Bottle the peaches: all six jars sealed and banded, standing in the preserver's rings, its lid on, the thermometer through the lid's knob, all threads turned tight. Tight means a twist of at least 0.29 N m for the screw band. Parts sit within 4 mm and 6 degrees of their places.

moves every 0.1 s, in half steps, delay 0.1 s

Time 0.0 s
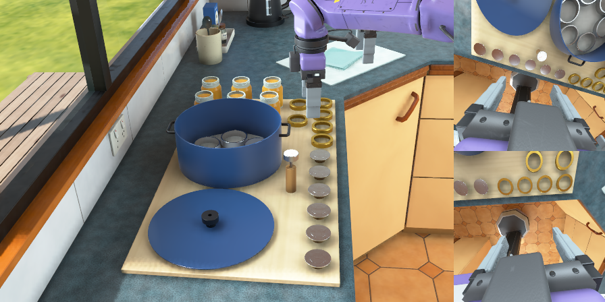C531 R583648605500600500503500600094e645622653 L535642521500600500503500600094e604587473

hold
R500494500 L500494500
R500482500e500482500 L500482500e500482500
R500462500e500462500 L500462500e500464500
R500444500e500446500 L500444500e500448500
R502432499e499438498 L502432499e502442501
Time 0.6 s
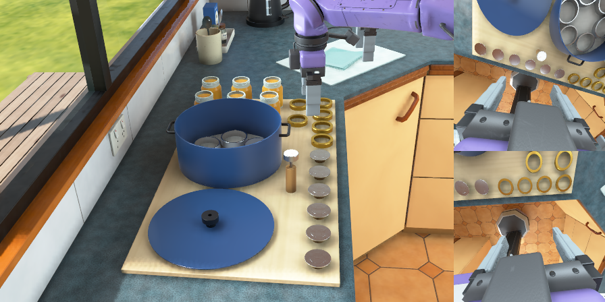C531 R583646605500600500503500600094e645620653 L535640521500600500503500600094e604585473

R502434499e498440499 L502434499e502444501
R501442498e500444500 L500440500e502444501
R500450500e500446500 L500450500e500444500
R500462500e501454502 L500462500e498448499
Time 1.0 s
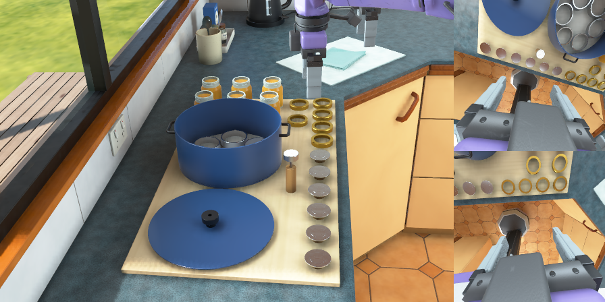C531 R583634605500600500503500600094e645608653 L535628521500600500503500600094e604574473

R500476500 L500478500
hold
hold
hold
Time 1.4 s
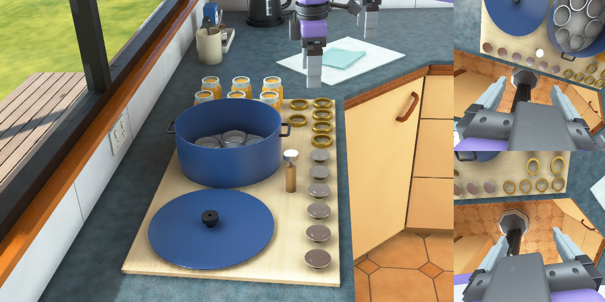C531 R583631605500600500503500600094e645605653 L535625521500600500503500600094e604569473

B501500498
B505500488
R500500500 B512500470
R499500502 L499500504 B519499451
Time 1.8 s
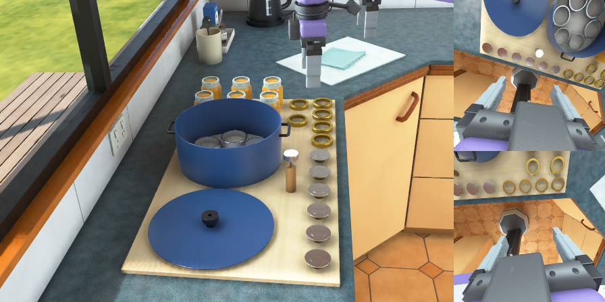C531 R583631605500600500504500600094e645605653 L535625522500600500504500600094e603569474

B525499437
R498504508 B528498431
B528498432
B525499438
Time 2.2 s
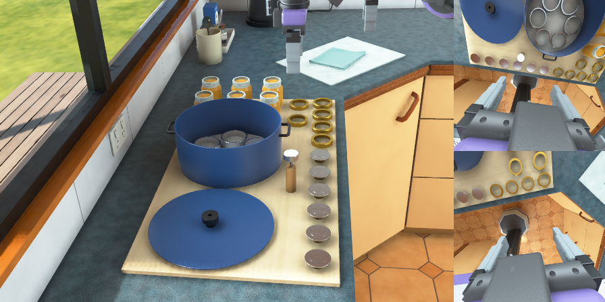C531 R588631619500600500519500598094e657605657 L527625545500600500519500598094e588570486

B519499453
R504496495 B512499469
B506500488
R499496496 L502498492 B507500511
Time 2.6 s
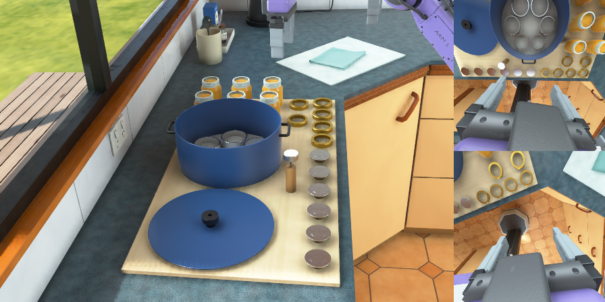C531 R595631632500600500533500594094e669605659 L524625567500600500534500594094e575570500

L500498494 B514500533
R493500496 L493500494 B522501551
L487504496 B528501563
R484504498 L487506496 B530502567
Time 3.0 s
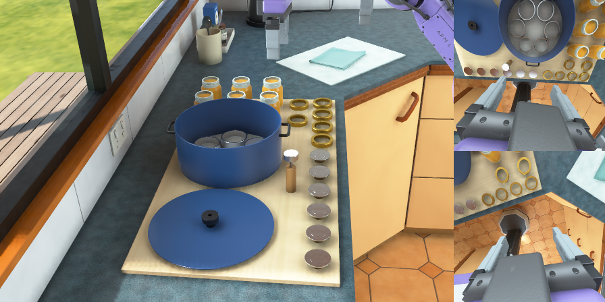C531 R585630628499600500527500596094e655605661 L518624558499600500527500596094e573569496

B529501563
R503498497 B524501552
B516500534
B507500517
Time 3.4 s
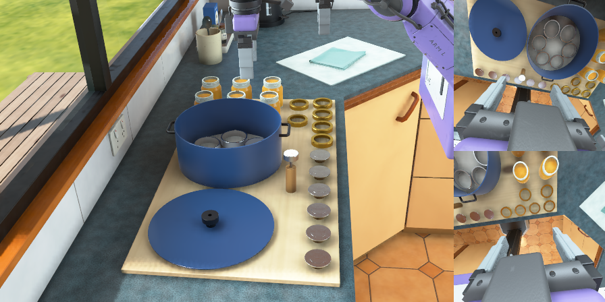C531 R552631616501600500508500600094e616604661 L500625534500600500509500600094e568569483

R509498505 L507496506
R509498507
L503498505
hold
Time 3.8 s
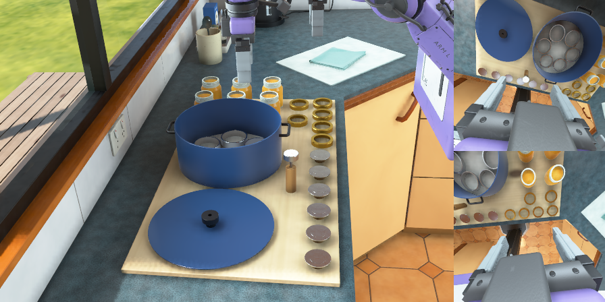C531 R551631615500600500507500600094e615604661 L500624533500600500507500600094e568569483

hold
hold
hold
hold
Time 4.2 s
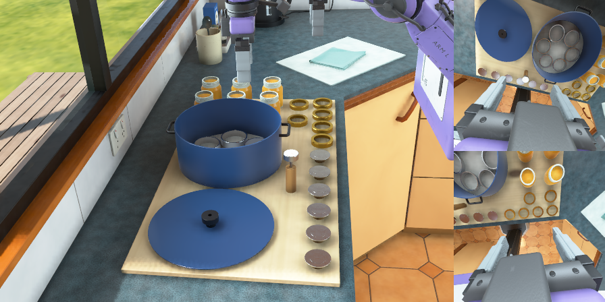C531 R551631615500600500507500600094e615605661 L500625533500600500507500600094e568570483

hold
L498500499
L495504496501498502500
L489506495503496505500
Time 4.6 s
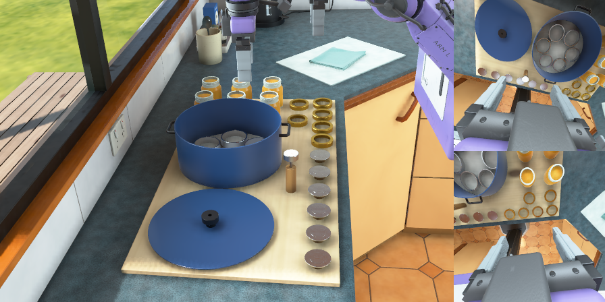C531 R551631615500600500507500600094e615605661 L500625533500600500507500600094e567570483

L485510494504494509500
L479512492507492512500
L474516488508492517500
L466518486510490522500
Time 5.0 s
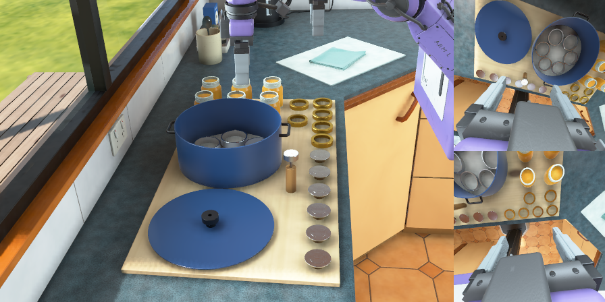C531 R551631615500600500507500600094e615605661 L498626533496600502504498600094e568569482

L461520483511490526500e509486469
L455520481513492529500
L452520478515492534500
L450518479517496536500
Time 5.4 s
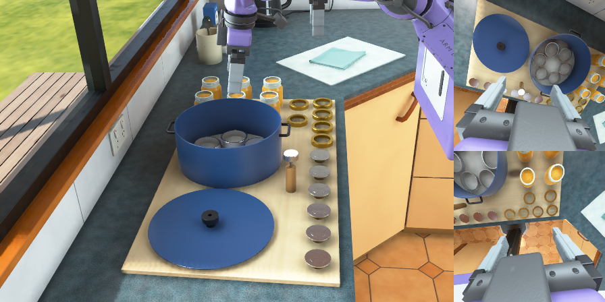C531 R551631615500600500507500600094e615605661 L491629530481598508499492600094e570566476

L450514479520498541500e518480457
L454510481521502543500e519482454
L459504484522506546500e521482448
L468500489526510547500
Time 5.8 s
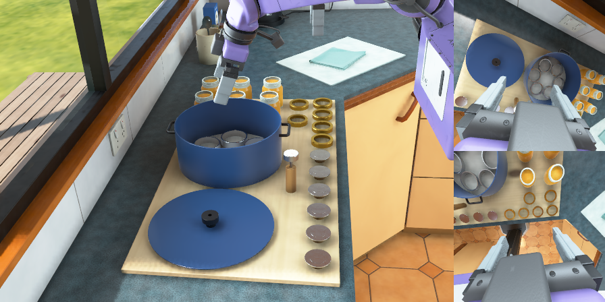C531 R551631615500600500507500600094e615605661 L483632526460590517501481598094e573563469

L478494498528516549500
L493488504532520549500
L501486504532526549500
L502496486528528549500
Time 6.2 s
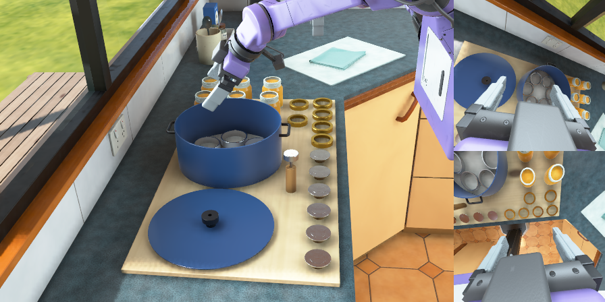C531 R551631615500600500507500600094e615605661 L480631526441573534516469594094e577561461

L496514457519530549500
L493530431513528549500
L500538419511528549500e495518445
L515540417511526549500
